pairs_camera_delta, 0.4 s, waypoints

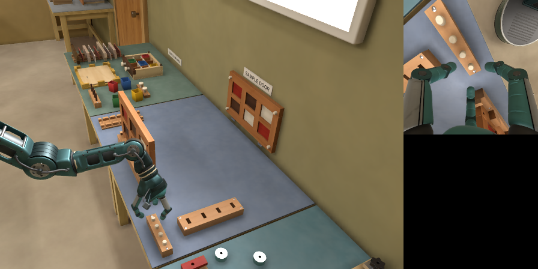R -166 260 1126, -6 82 58, -83 -36 42, 63, tips 0 -40 152, 35 20 153, -34 20 152. Base. Camera 939, 4 -82 -57

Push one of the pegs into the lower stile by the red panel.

position x=-1 y=+14 z=+7 rotation rx=-0.2 ry=+0.1 rz=+0.0 grip=+1 thumb thumb_x=+0 thumb_y=+1 thumb_z=+0 index index_x=+1 index_y=+0 index_z=-1 middle middle_x=+0 middle_y=+0 middle_z=-1 | base forward=+0 left=+0 turn_left=+0.0
